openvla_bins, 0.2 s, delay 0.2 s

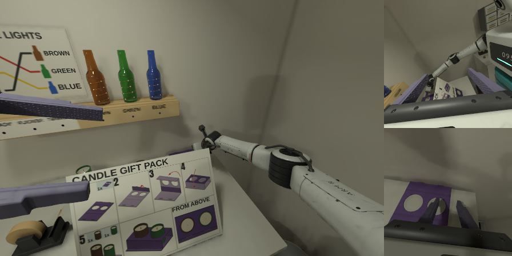R 35 144 853, -24 36 90, 94 -16 31, 55. L -144 21 197, 88 7 47, 32 66 -68, 128. Base. Camera 1361, 0 -88 -47

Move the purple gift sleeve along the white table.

128 133 131 128 128 128 109 128 128 128 128 128 128 255 128 128 128
